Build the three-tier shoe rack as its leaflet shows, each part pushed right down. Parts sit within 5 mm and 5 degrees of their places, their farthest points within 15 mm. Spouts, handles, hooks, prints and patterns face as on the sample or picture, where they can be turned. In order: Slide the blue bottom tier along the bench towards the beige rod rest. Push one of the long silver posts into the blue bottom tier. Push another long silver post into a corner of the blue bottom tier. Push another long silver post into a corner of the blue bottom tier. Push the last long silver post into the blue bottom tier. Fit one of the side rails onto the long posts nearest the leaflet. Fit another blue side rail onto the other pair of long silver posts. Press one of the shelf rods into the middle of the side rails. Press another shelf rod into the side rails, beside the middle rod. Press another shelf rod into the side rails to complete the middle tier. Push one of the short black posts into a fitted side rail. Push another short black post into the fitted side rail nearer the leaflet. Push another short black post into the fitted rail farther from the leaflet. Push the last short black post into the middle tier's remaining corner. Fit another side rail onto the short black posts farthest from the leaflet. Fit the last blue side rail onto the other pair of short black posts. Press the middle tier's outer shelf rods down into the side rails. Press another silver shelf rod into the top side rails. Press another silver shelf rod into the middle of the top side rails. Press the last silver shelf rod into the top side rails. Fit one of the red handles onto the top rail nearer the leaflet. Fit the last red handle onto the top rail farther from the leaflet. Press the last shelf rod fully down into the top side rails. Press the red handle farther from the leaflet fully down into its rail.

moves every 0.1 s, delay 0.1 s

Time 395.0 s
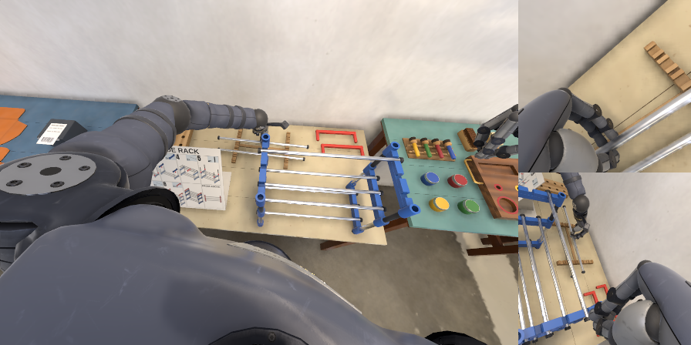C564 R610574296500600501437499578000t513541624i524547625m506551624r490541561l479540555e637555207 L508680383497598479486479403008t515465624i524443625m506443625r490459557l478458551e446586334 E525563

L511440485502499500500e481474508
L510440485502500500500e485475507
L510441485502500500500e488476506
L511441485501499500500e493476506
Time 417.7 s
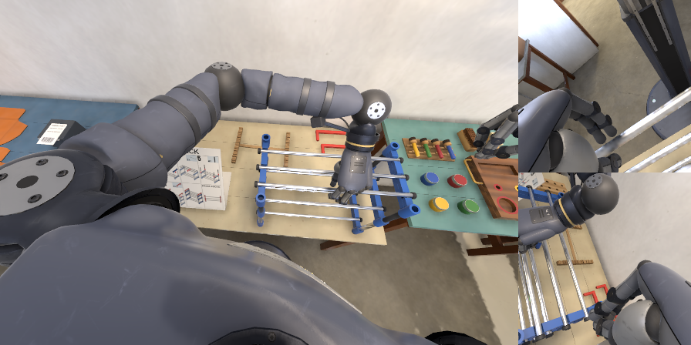C564 R610574296500600501437499578000t513541624i524547625m506551624r490541561l479540555e637555207 L554620296501600501511499599019t515470625i524437625m506437626r490458557l478458553e484569335 E525563

Lr500501506
L500497500r500501505l501500502
L500493500r500501504l500500502e501492502
L500491500r500500502e500492502
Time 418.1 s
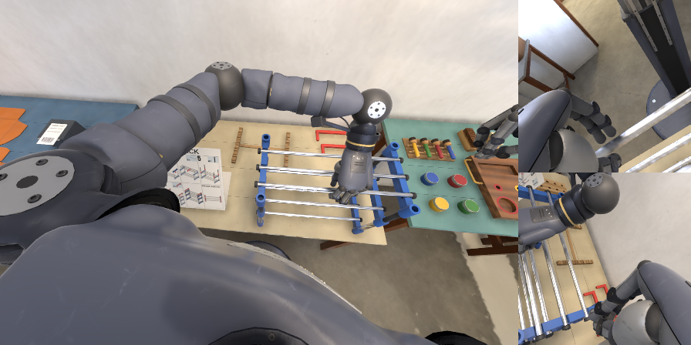C564 R610574296500600501437499578000t513541624i524547625m506551624r490541561l479540555e637555207 L554618296501600501511499599019t515470625i523437625m506437626r490460565l478460558e484567335 E525563

L499492500r500500501
L499495500r500500501l501501501
hold
hold
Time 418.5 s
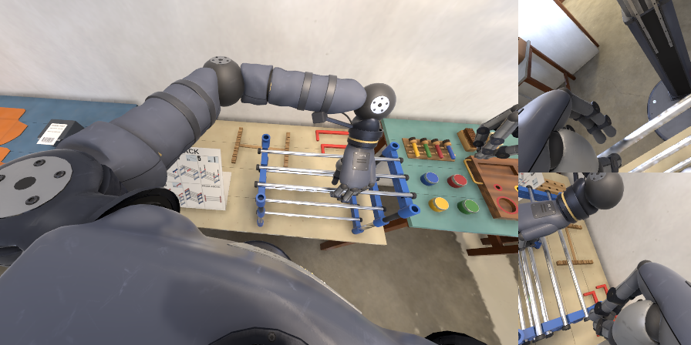C564 R610574296500600501437499578000t513541624i524547625m506551624r490541561l479540555e637555207 L554616296501600501511499599019t515470625i523437625m506437626r490460566l479461560e484566336 E525563

hold
Lt500494500i500505500m500506500
hold
Lt500494500i500505500m500506500
Lt500495500i500506500m500506500
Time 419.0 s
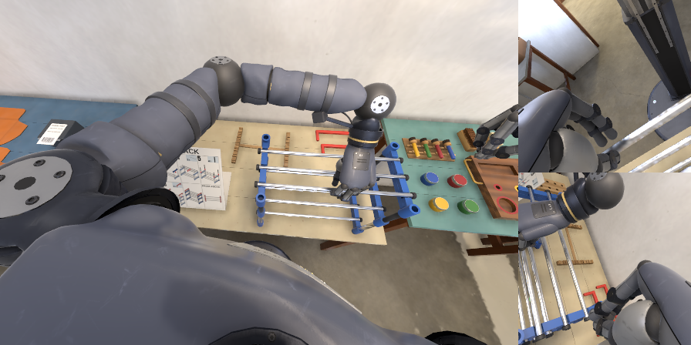C564 R610574296500600501437499578000t513541624i524547625m506551624r490541561l479540555e637555207 L554616296501600501511499599009t515465625i523441626m506442626r490460566l479461560e484566336 E525563

Lt500495500i500505500m500506500
Lt500495500i500506500m500506500
Lt500497499i500502499m500502499
Lt501487495i499508497m499507496r500500499l500500499
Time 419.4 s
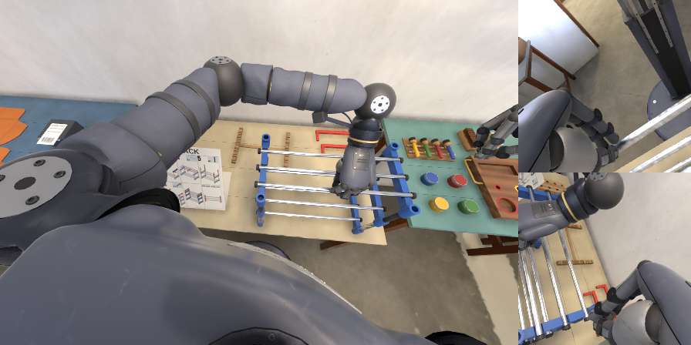C564 R610574296500600501437499578000t513541624i524547625m506551624r490541561l479540555e637555207 L554616296501600500511499599000t516460625i524447626m506449626r490460566l479461560e484566336 E525563

Lt503471486i496515493m498514491r500500497l500500498
Lt504467482i495517492m498516490l501500497
Lt503476489i497513495m499511494r500500497l501499497
Lt501486494i499508497m498506498r500500497
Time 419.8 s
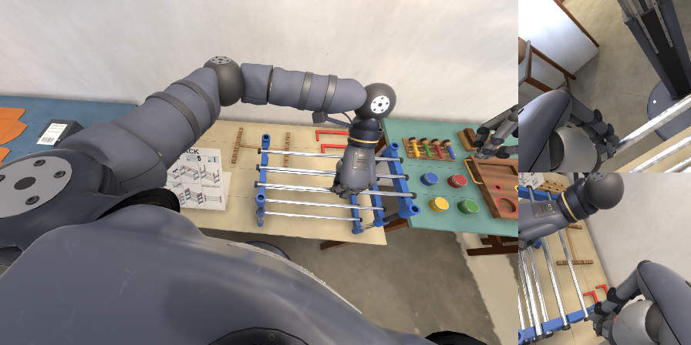C564 R610574296500600501437499578000t513541624i524547625m506551624r490541561l479540555e637555207 L554616296501600500511499599000t516454623i524450625m506452624r490460563l479461557e484566336 E525563

L500502500t500496498i498503499m500501500r500500497l501500498
L500506500t500503500i499501499m501496502r500500497l500500498
L499510500t499502500r500500497l500500498
L499512501t500493497i498506498m500501499r500499499l500499499
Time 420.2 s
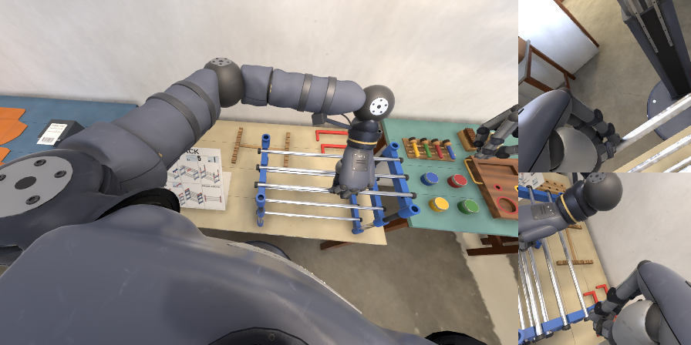C564 R610574296500600501437499578000t513541624i524547625m506551624r490541561l479540555e637555207 L554618296501600500511499599000t516455623i524448626m505454623r490460560l479461554e484567336 E525563

L499516502501500501500t500493497m500501500l500499500
L499520504t499497499i499504499m501499501r499499502l500500502
L498523504
Lt500496500i498506498r500500502l500501502
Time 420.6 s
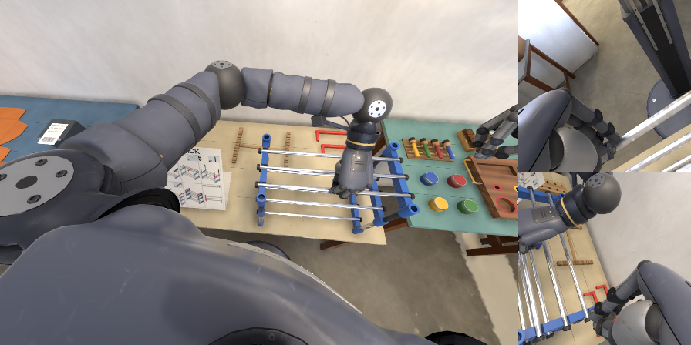C563 R610574297500600501437499578000t513541624i524547625m506551624r490541561l479540555e638555208 L555619297502600501510499599000t516456623i524447626m505456622r490459561l479460555e485568336 E525563

L498523504501500502500r500500502
hold
Lt500493498m500498502
L499518504500501501500t500492497i498506498
L499511502t500491497i498507498m500499501
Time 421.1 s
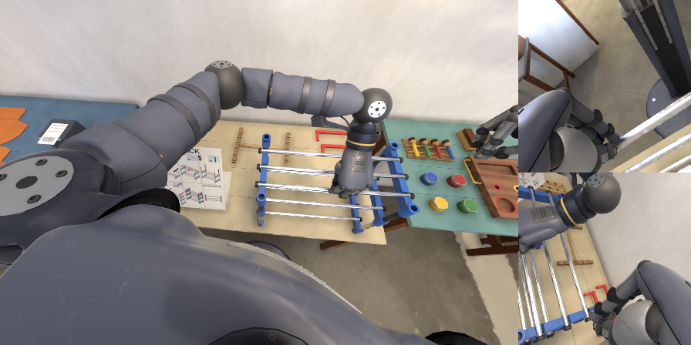C563 R610574297500600501437499578000t513541624i524547625m506551624r490541561l479540555e638555207 L555619297502600501510498599000t516457624i524448626m505456622r490459563l478461556e485568336 E525563

L500504501
L500496500499500500500t500495498i499505498m501497501e500497501
L500487500e499490503
L500476500t499496499l501500501
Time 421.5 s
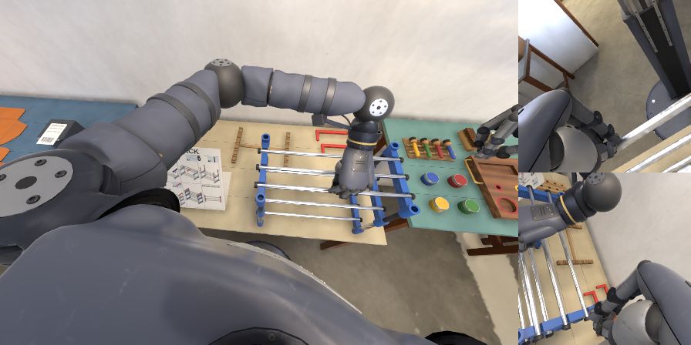C564 R610574296500600500437499578000t513541624i524547625m506551624r490541561l479540555e637555206 L554617296501600501510499599000t517455623i524448626m506454623r490459563l478461556e484567335 E525563

L499467499t499494498i498506498
L499462499t499493498i498507498m500501500l501500500
L500463500t499492497i498508497
L500469500t499493497i498508497r500500499
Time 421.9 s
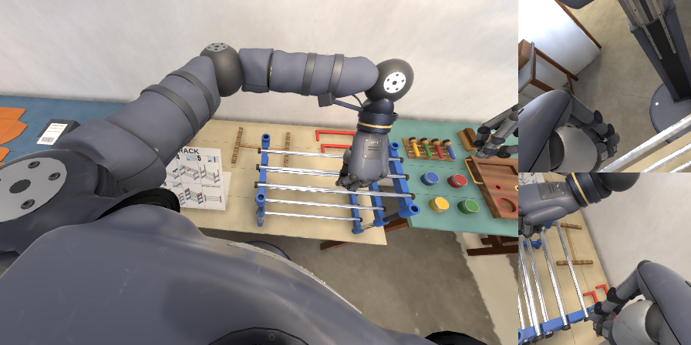C564 R610574296500600501437499578000t513541624i524547625m506551624r490541561l479540555e637555207 L554602296502600501510499599000t517455623i524447626m506454623r490459563l479461557e484561337 E525563

L500479500t499494498m499500500
L500491500t499492497m500501499
Lt499498499i499504499m500498501r500500497l500500498
Lt498501500i500503499m500497502l500499498
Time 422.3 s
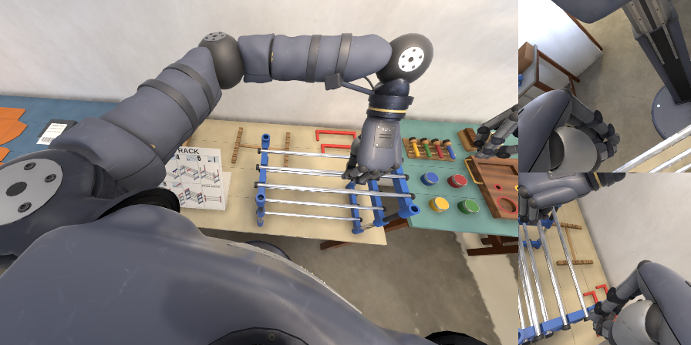C564 R610574296500600501437499578000t513541624i524547625m506551624r490541561l479540555e637555207 L554595296501600501510499599000t517454623i524448626m506454623r490459562l479461556e485556337 E525563

Lt498501500m499497502r500500499l500499499
Lm500497501r500500501l500500501
Lt499500499m500497501
Lt499499499
hold
Ll501499500 B501500495
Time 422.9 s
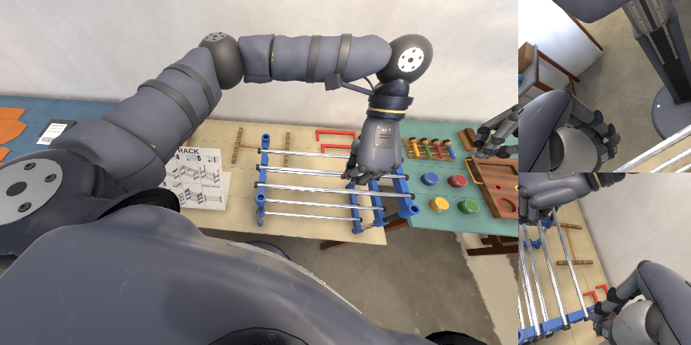C564 R610574296500600501437499578000t513541624i524547625m506551624r490541561l479540555e637555207 L554595296501600501510499599000t517456623i525448626m505453624r490459561l478460556e485556337 E525563

Ll501499499 B503500486
Lr500500499 B505500475
R502501499 L501500499e502496500 B507500466
L502500499500501500500 B509500457
